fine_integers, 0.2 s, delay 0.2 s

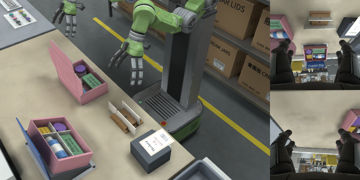R 553 -273 175, 43 -7 -90, 0 100 -7, 126, tips 19 -70 146, 18 71 147, -18 71 146, -18 -71 147. L 551 270 229, 43 6 -90, 0 100 7, 126, tips 18 74 147, 18 -74 147, -18 -74 147, -18 74 147. Base. Camera 1036 967 977, -43 -56 -70, -79 61 0
55260,-27257,17534,-225,26994,-989,12562,1888,-7045,14609,1842,7118,14670,-1842,7119,14630,-1842,-7096,14670,55068,26980,22902,227,26938,949,12610,1842,7399,14658,1842,-7403,14656,-1842,-7405,14655,-1842,7407,14654,0,0,0

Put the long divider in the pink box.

56436,-27231,16835,-239,27118,-990,12569,1894,-7044,14606,1842,7111,14676,-1842,7126,14623,-1842,-7073,14679,56305,26960,22198,240,27063,948,12610,1842,7400,14657,1842,-7408,14653,-1842,-7408,14653,-1842,7408,14653,-702,-4,3
